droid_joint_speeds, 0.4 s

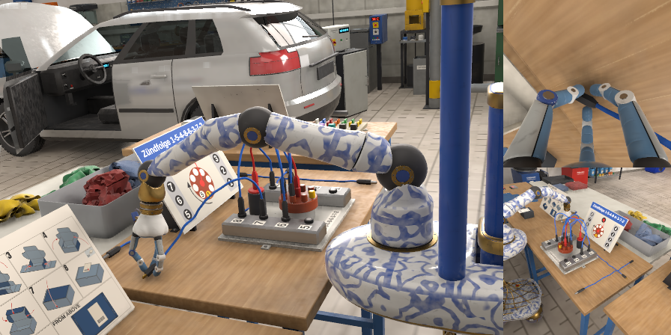R joints -13 65 -12 54 25 57 144, 697 122 841, 8 18 -98, -84 -51 -16, 26, tips 0 -14 147, 12 7 147, -31 18 147. Torso joints 542. Base. Camera -121 1181 1496, 40 -87 -30, -91 -39 -9

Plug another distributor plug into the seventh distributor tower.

[0.00, 0.00, 0.00, 0.00, 0.00, 0.00, 0.00, 0.92, 0.000, 0.017, 0.000, -0.015, -0.009, -0.002, 0.014, -0.007, 0.000, 0.000, 0.000, 0.000, 0.000]
